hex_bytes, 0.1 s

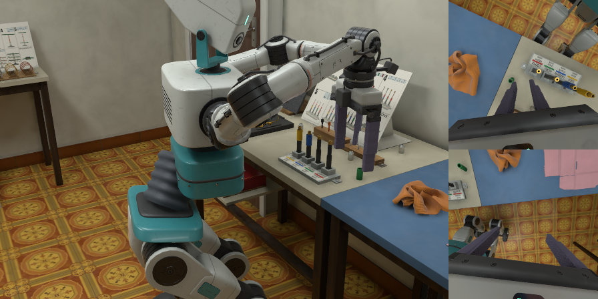R 288 475 1092, 0 100 0, 25 0 -97, 128. L 371 595 1481, -9 99 -14, -88 -1 48, 35. Base. Camera 718, -1 39 92, 100 2 0

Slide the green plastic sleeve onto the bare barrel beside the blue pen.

80080080080080080000080A7728A483883B6BBB4A800800800
